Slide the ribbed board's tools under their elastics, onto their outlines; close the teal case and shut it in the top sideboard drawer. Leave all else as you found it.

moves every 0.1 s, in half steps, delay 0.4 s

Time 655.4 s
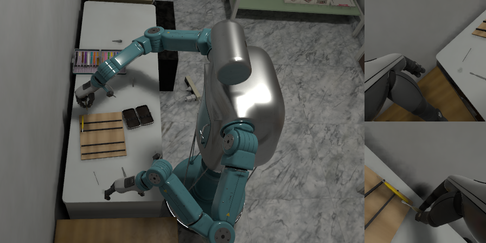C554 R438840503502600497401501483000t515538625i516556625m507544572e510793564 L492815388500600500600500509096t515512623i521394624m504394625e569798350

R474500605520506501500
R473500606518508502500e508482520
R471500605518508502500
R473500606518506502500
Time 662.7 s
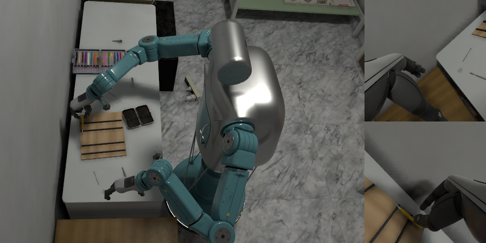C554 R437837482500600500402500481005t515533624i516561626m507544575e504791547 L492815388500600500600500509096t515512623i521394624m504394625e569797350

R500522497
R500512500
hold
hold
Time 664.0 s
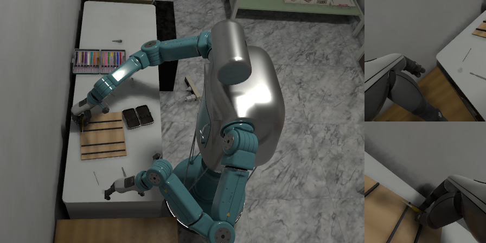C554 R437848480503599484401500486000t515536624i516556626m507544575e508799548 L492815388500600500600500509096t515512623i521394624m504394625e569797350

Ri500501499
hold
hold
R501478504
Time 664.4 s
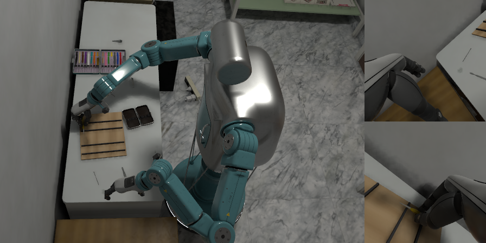C554 R437848480502599484401500487000t515534625i516553626m507544573e508799548 L492815388500600500600500509096t515512623i521394624m504394625e569797350

R502456511
R504458531506502500500e496478531
R510476553511502501500e501482543
R515490576514502501500e512488557
R518496594514504501500e520490566
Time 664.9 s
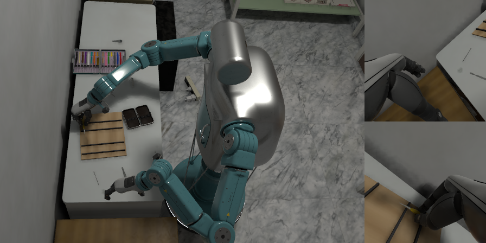C554 R437846481503599484401500486000t515534625i516552626m507544572e508798548 L492815388500600500600500509096t515512623i521394624m504394625e569797350

R520500601517504501500e525490569
R520502601517504501500e525490566
R520502601518504499500e528488564
R520500601518504499500e531486561
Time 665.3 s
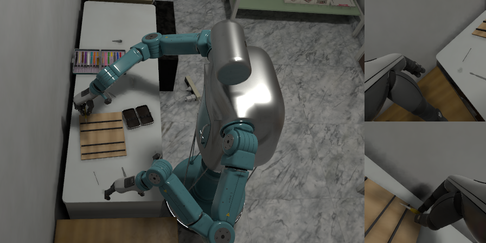C554 R439840492501600491401500488000t515534625i516552626m507544572e508795557 L492815388500600500600500509096t515512623i521394624m504394625e569798350

R521498600517504501500e534484558
R520500599517502501500e536482557
R518500600517502501500
R520502601516504499500
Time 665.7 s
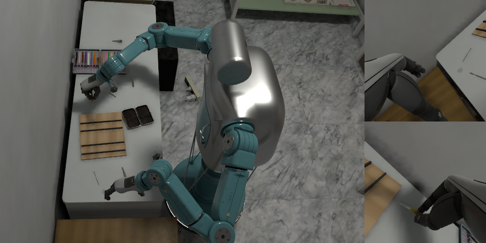C554 R443840514500600503400500491000t515534625i516552626m507544572e514793572 L492815388500600500600500509096t515512623i521394624m504394625e569798350

R520502601518504499500
R520500601518504499500
R518500600517504501500
R520500601517504501500
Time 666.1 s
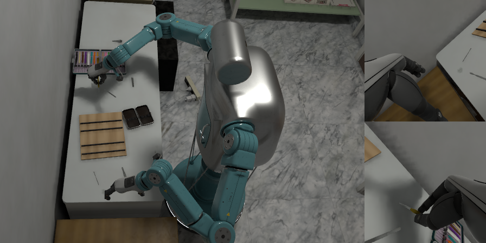C554 R447840537499599516400500493000t515534625i516552626m507544572e522789585 L492815388500600500600500509096t515512623i521394624m504394625e569797350

R521500600517504501500
R518500597517504501500
R516504580514504501500
R512508557511502501500
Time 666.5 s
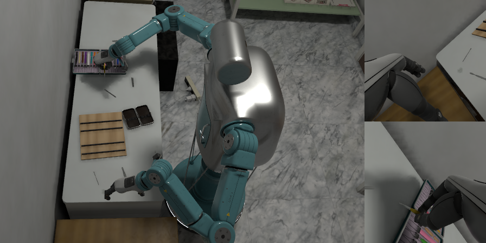C554 R451840559499596528400501496000t515534625i516552626m507544572e531785595 L492815388500600500600500509096t515512623i521394624m504394625e569797350

R507520526e507494505
R504532504
R502530496
R500524497
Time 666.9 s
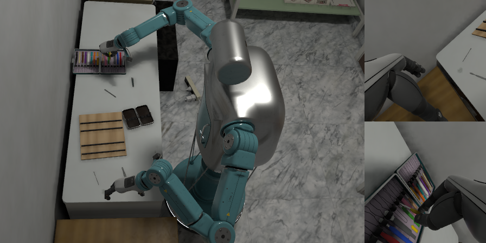C554 R455840580500592539400500499000t515534625i516552626m507544572e540782601 L492815388500600500600500509096t515512623i521394624m504394625e569797350

R500512497
hold
R500500500
hold
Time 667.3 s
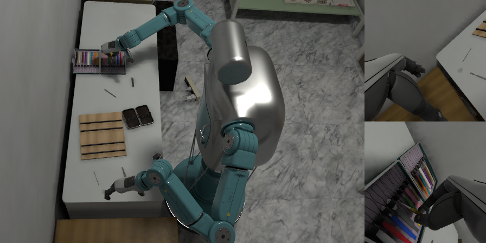C554 R456845583500591542400500499000t515534625i516552626m507544572e540782602 L492815388500600500600500509096t515512623i521394624m504394625e569797350

hold
R501498499
R500498497
R499498496500498500500
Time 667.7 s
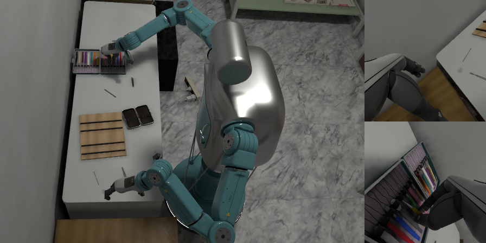C554 R456847583500591542400500499000t515534625i516552626m507544572e540783601 L492815388500600500600500509096t515512623i521394624m504394625e569797350

R499500493
R502500490
R503500486
R501502486
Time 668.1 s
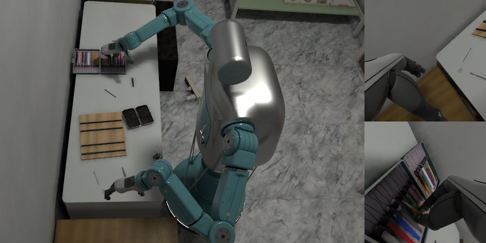C554 R456847583500591542400500499000t515534625i516552626m507544572e540783601 L492815388500600500600500509096t515512623i521394624m504394625e569797350

R499502487
hold
hold
R501500499
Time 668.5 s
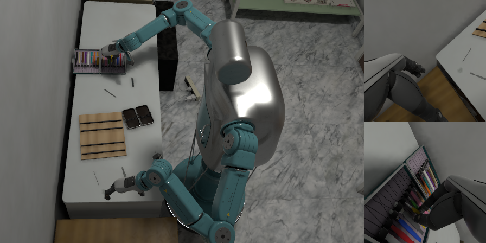C554 R457847580499591542400500498000t515534625i516552626m507544572e540783601 L492815388500600500600500509096t515512623i521394624m504394625e569797350

hold
Rt501503500
R500500500t501501500i500501500
Rt500499500
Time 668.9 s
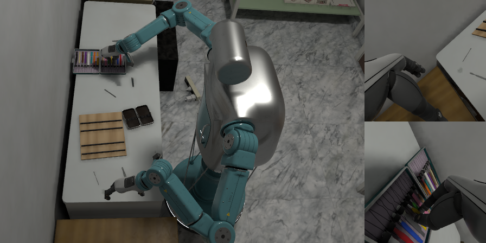C554 R456847579499591542400500498000t515534625i516552626m507544572e539784600 L492815388500600500600500509096t515512623i521394624m504394625e569797350

Ri500502501
Rt500498500i499503501
Ri499505501
Rt500495500i499507500
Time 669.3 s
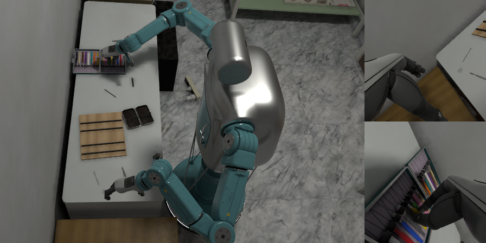C554 R457847579499591542400500498000t515533625i516552626m507544572e539784600 L492815388500600500600500509096t515512623i521394624m504394625e569797350

Rt500497499i499508499m500500502
Rt500500499i499509500
Rt500503500i499505499
Ri500502499m500500501
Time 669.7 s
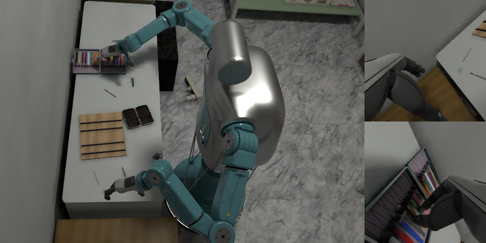C554 R457847579499591542400500498003t515531625i516554626m507544572e539784600 L492815388500600500600500509096t515512623i521394624m504394625e569797350

hold
hold
Rt500501500
hold
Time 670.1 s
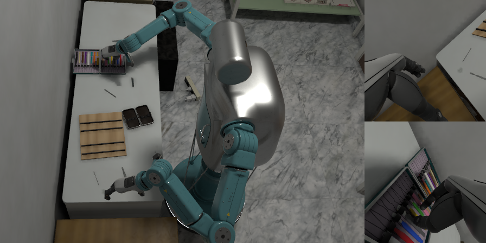C554 R456847579499591542400500498008t515530624i515562626m507544573e539784600 L492815388500600500600500509096t515512623i521394624m504394625e569797350

hold
R500474500
R500448497
R502438485
R506446468496500501500
R508466444487496504500
R512486424480494505500
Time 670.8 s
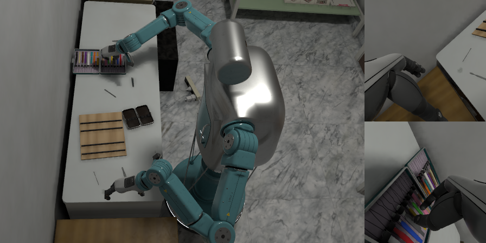C554 R456845579499591542400500499005t515532625i516561625m507544574e539783601 L492815388500600500600500509096t515512623i521394624m504394625e569797350

R515496410477492505500
R517500403476492506500e486508491
R516498399476494506500
R514498400476494506500
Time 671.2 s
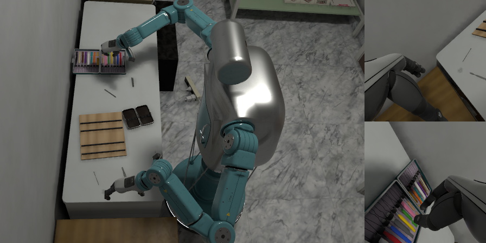C554 R458834572497592538400498497005t515532625i516561625m507544574e539780601 L492815388500600500600500509096t515512623i521394624m504394625e569797350

R516498402476492506500
R517498403477492505500
R514498411477494505500
R510500425481494503500
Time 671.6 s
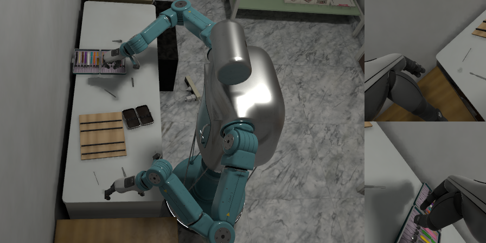C554 R461833551492597521400493493005t515532625i516561625m507544574e536783599 L492815388500600500600500509096t515512623i521394624m504394625e569798350

R506500456489496502500e488508487
R502500485
hold
hold
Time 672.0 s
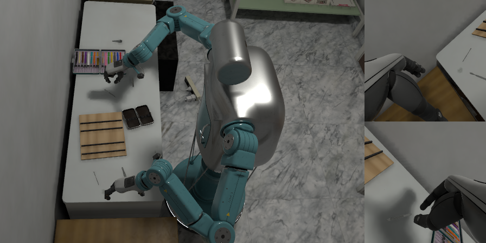C554 R464833529487599503401488489005t515532625i516561625m507544574e532788594 L492815388500600500600500509096t515512623i521394624m504394625e569798350

hold
B500494500
B501484500
B502472499
B503462499
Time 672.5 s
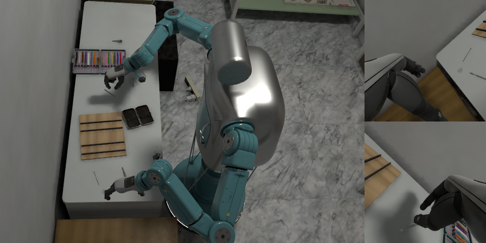C554 R465833523486599498402486488005t515532625i516561625m507544574e530789593 L492815388500600500600500509096t515512623i521394624m504394625e569797350

B504453499
B504446499
B504441499
B505438499
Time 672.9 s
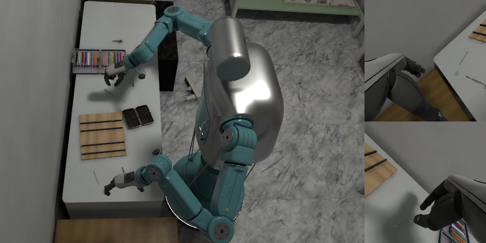C554 R464833530486599498402486488005t515532625i516561625m507544574e529789599 L491815394500600500600500509096t515512623i521394624m504394625e568797357

B505437499
R500500500 B504438499
B504441498
B504446498
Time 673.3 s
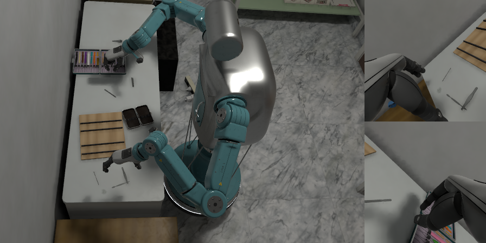C554 R460833554486599498402486489005t515532625i516561625m507544574e526789623 L486815418500600500600500509096t515512623i521394624m504394625e564797380

B504453499
B503461500
B502471500
B501481499
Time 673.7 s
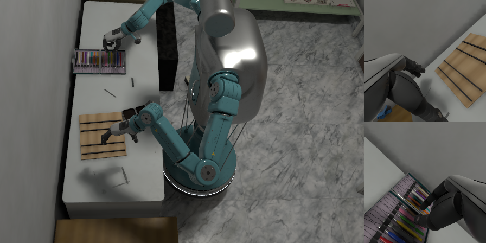C554 R456833582486599498402486489005t515532625i516561625m507544574e522789651 L482815446500600500600500508096t515512623i521394624m504394625e559797408

hold
hold
hold
hold
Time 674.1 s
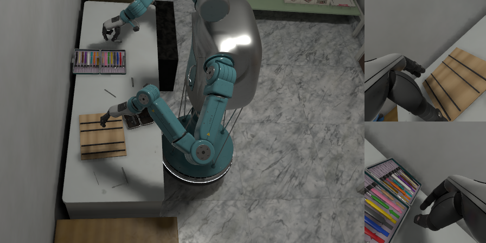C554 R453833601487599498402486489005t515532625i516561625m507544574e519789669 L479815465500600500600500508096t515512623i521394624m504394625e556797426

hold
hold
hold
hold
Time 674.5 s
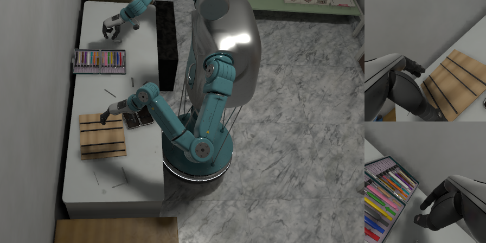C554 R453833602486599498402486489005t515532625i516561625m507544574e519789671 L478815466500600500600500508096t515512623i521394624m504394625e555797428

hold
R500500497 L488508525508500500500
L472516553518500502500
L461522573525502504500
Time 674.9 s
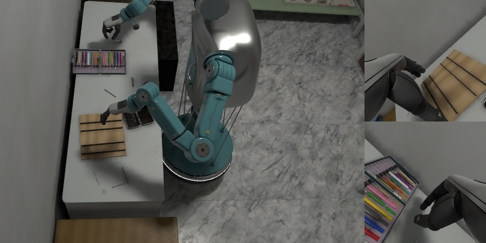C554 R453833602486599498402486489005t515532625i516561625m507544574e519789671 L478815466500600500600500508096t515512623i521394624m504394625e555797428

L457524583528502504500
L455526587529502506500
R499500499 L454526589529502506500
L454528589531500504500
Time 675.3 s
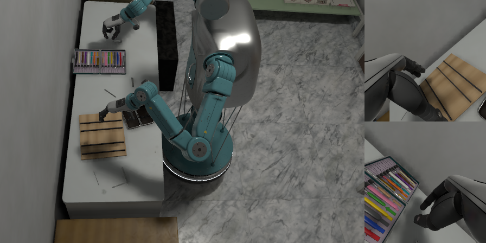C554 R453833602486599498401486489005t515532625i516561625m507544574e519789671 L475817472499600506600500508096t515512623i521394624m504394625e552801431

R500500500 L454528589531500504500
L455528590529502506500
L455528590531502507500
L454528589531500507500
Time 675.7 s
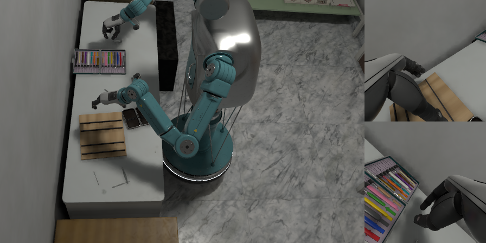C554 R453833602486599498401486489005t515532625i516561625m507544574e519789671 L465822491496596528600502506096t515512623i521394624m504394625e544811442

L454530589531500504500
L454530589531502504500
L454530589529502506500
L454530589529500506500
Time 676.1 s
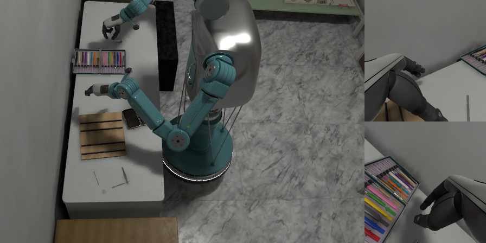C554 R453833602486599498401486489005t515532625i516561625m507544574e519789671 L456827509494589546600503506096t515512623i521394624m504394625e538820455

L457528586529500506500
L466524566527500505500e485502540
L475520544522500504500e488494514
L483526532514498503500e486492505
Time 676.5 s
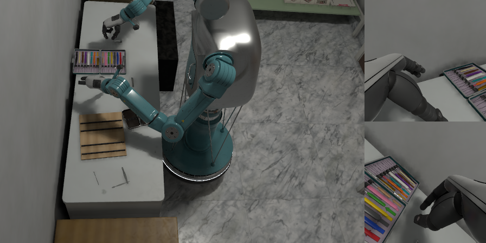C554 R453833602486599499401486489005t515532625i516561625m507544574e519789671 L444833532492574567600506506096t515512623i521394624m504394625e534825470

L486538529e487492506
L491542522e491496511
L497542514
L499532511
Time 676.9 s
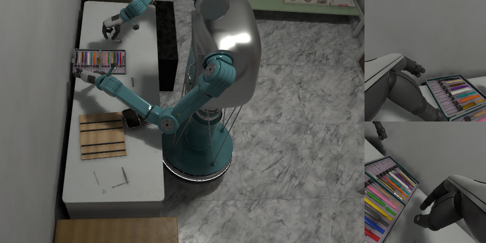C554 R453833602486599498401486489005t515532625i516561625m507544574e519789671 L437837546491561579600507506096t515512623i521394624m504394625e530826479

L499518511
hold
L499502501
hold
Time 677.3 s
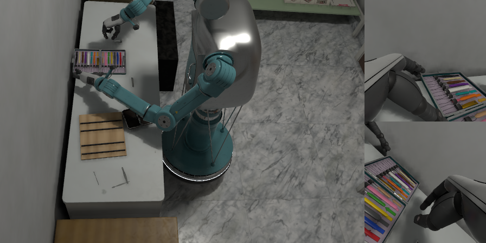C554 R453833602486599498401486489005t515532625i516561625m507544574e519789671 L434846552490557581599508507096t515512623i521394624m504394625e528825481

L500500500
Ri500501500
Rt515506499i499511502m499499504
Rt538521491i498542498m498509530
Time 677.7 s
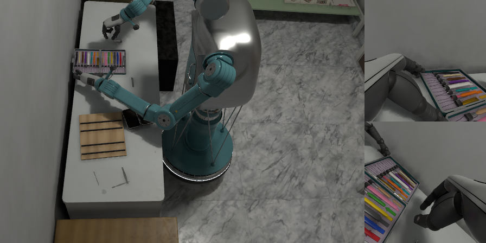C554 R453833602486599498402486489005t515532625i516561625m507544574e519789671 L434849554489557581599508507096t515512623i521394624m504394625e528825483

Rt549539476i505562487m496551551
Rt537552462i508565474m496596533
Rt506555455i509540478m498597502
Rt489539469i508520485m502561480
Rt490518485i505507493m503521485
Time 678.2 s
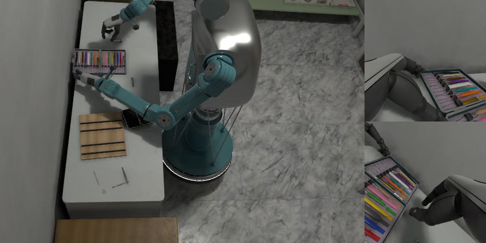C554 R453833602486599498401486489008t540543622i514586627m505545592e519789671 L434849554489557581599508507096t515512623i521394624m504394625e528825483

Rt495502499i499494506m501501498
Rt498485510i492464523m499459518
Rt490471514i490429527m500412504
Rt479459509i495420515m502405469
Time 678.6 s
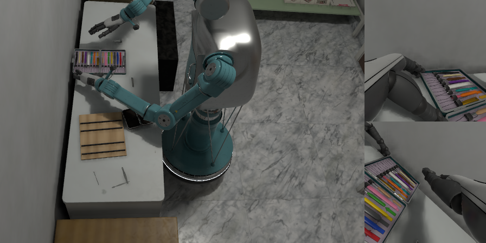C554 R453833602486599498402486489026t560601575i525639602m503646609e519789671 L434849554489557581599508507096t515512623i521394624m504394625e528825483

Rt470456497i499445503m503437450
Rt475467495i501473497
Rt484481494i500493498
Rt494493497m500499496
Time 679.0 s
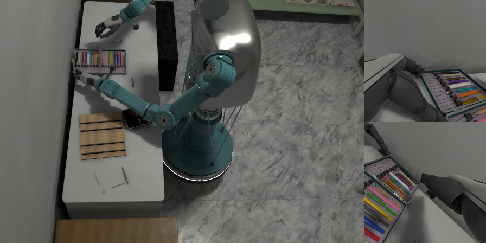C554 R453833602486599498401486489000t551585587i516592627m504584623e519789671 L434849554489557581599508507096t515512623i521394624m504394625e528825483

R494502500501500501500t496497497i501496499
R472514499503500506500t498498499i501496499
R445526499504500510500
R422536498508502515500
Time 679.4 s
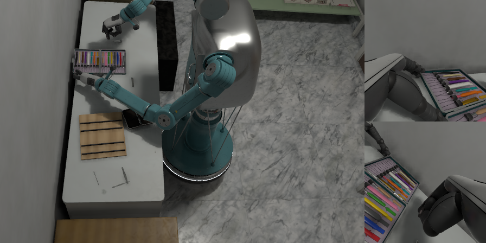C554 R453833602486599498402486489000t525547583i517552626m506544576e519789671 L434849554489557581599508507096t515512623i521394624m504394625e528825483

R414540498508502517500
R427540497506502516500
R446536495505502512500
R471536489e487516477
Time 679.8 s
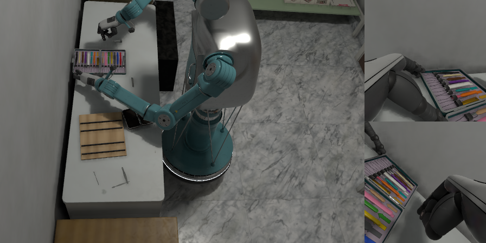C554 R445837602481598501402482489000t521544581i518548624m506543575e517791668 L434849554489557581599508507096t515512623i521394624m504394625e528825483

R489536485
R498524486
R501512486
R502502490
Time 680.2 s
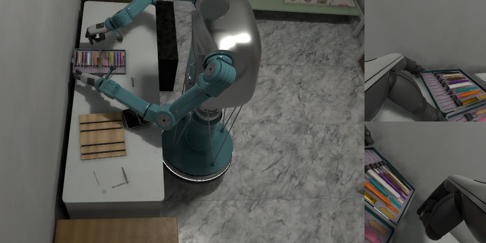C554 R430845601473596506404473490000t521544581i518548624m506543575e512798660 L434849554489557581599508507096t515512623i521394624m504394625e528825483

hold
Ri500498499
hold
hold
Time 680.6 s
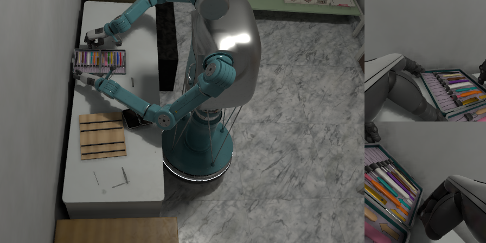C554 R430849598472596506404473490000t521544581i518548624m506543575e511800657 L434848554489557581599508507096t515512623i521394624m504394625e528826483

Ri499500500 L500500503
R501500499i500501501 L501498507
R508500503 L507498510
R515500508i500499500 L515500513
R519500512i500499500 L522500518500502500500
R523500514 L526500520
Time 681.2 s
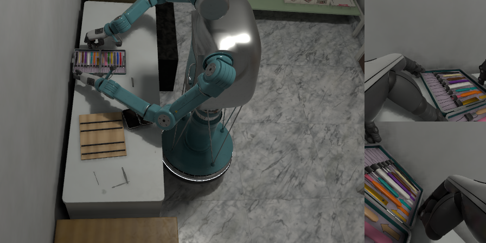C554 R430849598472596506404473490000t521544581i517547624m506543575e511800656 L434849554489557581599508507096t515512623i521394624m504394625e528826483

R525500515 L526500520m501501500
R525500515 L526500520t501501500
R522500512i500501500 L522500518
R516500512 L518500514m502501501
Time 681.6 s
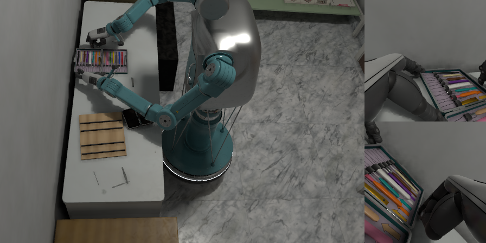C554 R433849599472596506404473490000t521544581i517548625m506543575e512800659 L437848556489557581599508507096t515512623i521394624m503393625e530827484

R508500512
R502496511i499502501 L506500503t502500500
R498482510 L503500500m501501500
R497472508i500502501 L501500499
